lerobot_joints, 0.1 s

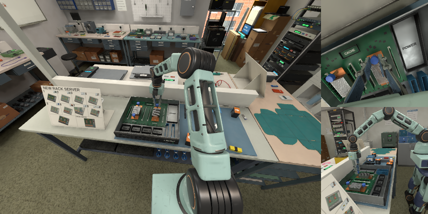R joints -1 51 22 78 -21 55 45, 607 148 83, 0 1 -100, -30 -96 0, 23. Torso joints 441. Base. Head -1 47. Camera 0 134 697, 68 -1 -73, -2 -100 0
{"j1.pos": -0.6, "j2.pos": 51.2, "j3.pos": 22.5, "j4.pos": 77.6, "j5.pos": -20.9, "j6.pos": 55.2, "j7.pos": 44.6, "grip.pos": 17, "t1.pos": 441.1, "forward.pos": 0.0, "left.pos": 0.0, "turn_left.pos": 0.0, "pan.pos": -1.0, "tilt.pos": 47.0}

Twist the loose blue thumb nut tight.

{"j1.pos": -4.9, "j2.pos": 50.3, "j3.pos": 15.6, "j4.pos": 77.4, "j5.pos": -15.0, "j6.pos": 54.4, "j7.pos": 68.0, "grip.pos": 9, "t1.pos": 441.1, "forward.pos": -0.1, "left.pos": -0.1, "turn_left.pos": 0.0, "pan.pos": -1.0, "tilt.pos": 47.0}
